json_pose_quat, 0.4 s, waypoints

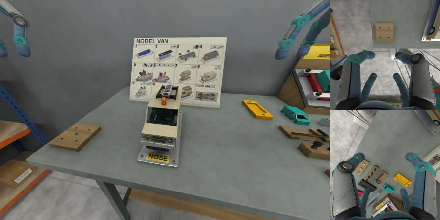R 364 -259 234, 0 0 -100, 96 -29 0, 110, tips 0 -61 123, 62 0 123, 0 62 123, -61 0 123. L 353 278 239, 0 0 -100, 58 -81 0, 60, tips 0 37 123, 37 0 123, 0 -37 123, -37 0 123. Base. Head 1 32. Camera 166 1 251, 85 1 -53, 1 -100 0
{"right": {"position": [0.364, -0.259, 0.234], "rotation": [0.001, 0.804, 0.595, 0.002], "gripper": 0.110, "thumb": [0.000, -0.061, 0.123], "index": [0.062, 0.000, 0.123], "middle": [0.000, 0.062, 0.123], "ring": [-0.061, 0.000, 0.123]}, "left": {"position": [0.353, 0.278, 0.239], "rotation": [0.001, 0.952, 0.307, 0.001], "gripper": 0.060, "thumb": [0.000, 0.037, 0.123], "index": [0.037, 0.000, 0.123], "middle": [0.000, -0.037, 0.123], "ring": [-0.037, 0.000, 0.123]}, "base": [0.000, 0.000, 0.000], "head": [0.015, 0.557]}

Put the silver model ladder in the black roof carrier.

{"right": {"position": [0.354, -0.280, 0.240], "rotation": [0.001, 0.793, 0.609, 0.002], "thumb": [0.000, -0.062, 0.123]}, "left": {"ring": [-0.037, 0.000, 0.124]}, "head": [0.013, 0.557]}
